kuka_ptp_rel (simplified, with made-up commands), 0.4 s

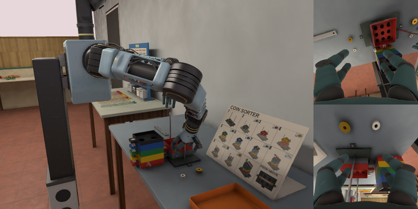R joints 75 55 -111 102 -82 40 36, 419 -159 111, 0 45 -89, -100 0 0, 75, tips 19 -46 131, 19 45 131, -19 46 131, -19 -45 131. L joints 86 33 -93 91 -87 86 -47, 476 109 260, -11 -3 -99, -26 -96 6, 75, tips 19 46 131, 19 -45 131, -19 -45 131, -19 45 131. Torso joints 879. Base. Camera -63 -978 567, 38 89 -25, 92 -40 -2

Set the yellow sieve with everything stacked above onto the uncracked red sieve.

R: PTP_REL {A1 -0.12, A2 0.23, A3 -0.41, A4 0.89, A5 -1.00, A6 -0.56, A7 0.98}
R: GRIP(75.3)
L: PTP_REL {A1 -4.78, A2 17.64, A3 -0.41, A4 13.30, A5 2.19, A6 -6.17, A7 29.70}
L: GRIP(75.6)
